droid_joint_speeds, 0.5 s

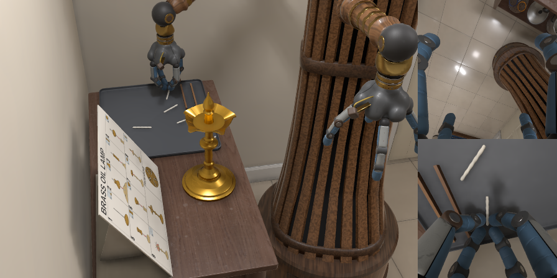R joints -16 -51 55 91 44 -64 83, -16 -660 45, 0 0 -100, -68 -74 0, 15, tips 0 -17 179, 17 0 179, 0 17 179, -17 0 179. L joints -89 46 91 107 -47 -101 76, 533 -13 290, 0 0 -100, 0 -100 0, 195, tips 0 110 179, 110 0 179, 0 -110 179, -110 0 179. Torso joints 698. Base. Camera 1589 -261 1134, -76 -12 -63, -15 99 0

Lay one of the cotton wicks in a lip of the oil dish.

[-0.03, 0.05, 0.00, -0.12, -0.01, 0.07, -0.05, 0.93, 0.000, 0.000, 0.000, 0.000, 0.000, 0.000, 0.000, 0.000, 0.000, 0.000, 0.000, 0.000, 0.00, 0.00, 0.00, 0.00, 0.00, 0.00, 0.00, 0.00, 0.000, 0.000, 0.000, 0.000, 0.000, 0.000, 0.000, 0.000, 0.000, 0.000, 0.000, 0.000, 0.000, 0.000, 0.000, 0.000]
